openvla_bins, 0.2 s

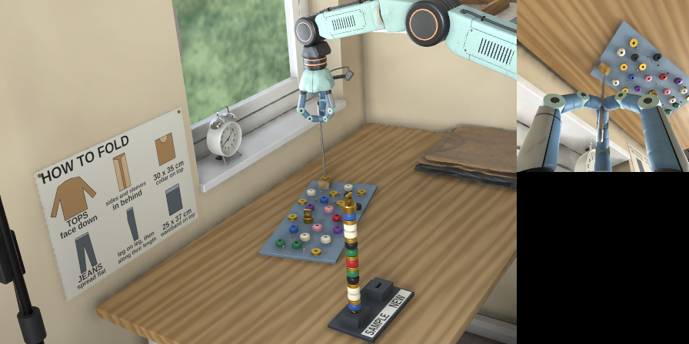R 166 -138 1817, 10 91 40, -33 41 -85, 1, tips 0 -10 132, 7 4 132, -7 3 132. Base. Camera 817, -10 -91 -40

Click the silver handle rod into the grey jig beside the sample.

127 122 125 128 128 128 0 128 128 128 128 128 128 128 128 128 128 128 128
